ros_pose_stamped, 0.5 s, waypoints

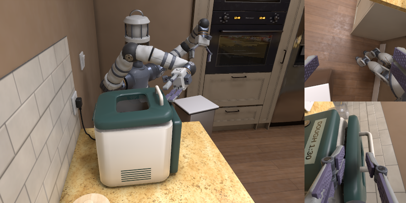R 472 -349 274, 16 -98 -14, -17 -17 97, 38. L 316 271 253, 19 -39 -90, -56 -80 23, 120. Camera 857 -973 578, -54 73 -42, 80 60 1
right_pose: {position: {x: 0.4723, y: -0.3489, z: 0.2742}, orientation: {x: 0.756, y: -0.013, z: 0.116, w: 0.644}}
right_gripper: {position: 0.0384}
left_pose: {position: {x: 0.3156, y: 0.2714, z: 0.2533}, orientation: {x: 0.936, y: -0.272, z: 0.150, w: 0.166}}
left_gripper: {position: 0.1200}

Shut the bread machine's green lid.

right_pose: {position: {x: 0.4874, y: -0.2641, z: 0.3070}, orientation: {x: 0.756, y: -0.011, z: 0.118, w: 0.644}}
right_gripper: {position: 0.0813}
left_pose: {position: {x: 0.3153, y: 0.2715, z: 0.2537}, orientation: {x: 0.936, y: -0.272, z: 0.151, w: 0.166}}
